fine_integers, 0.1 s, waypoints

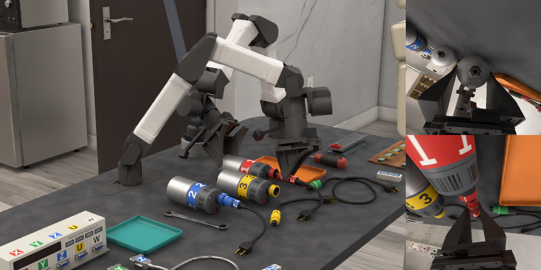R 387 -43 44, 33 -18 -93, -13 96 -23, 20. L 206 -82 36, 83 -10 -55, -11 94 -33, 65. Camera 1443 -1304 661, -70 65 -30, 68 74 -1
38718,-4339,4407,-2439,27980,-2973,2049,20565,-8213,3564,-3172,21498,-3069,6489

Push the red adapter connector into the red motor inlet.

38760,-4262,4541,-2367,27931,-2924,1080,20582,-8247,3586,-3170,21500,-3094,5497
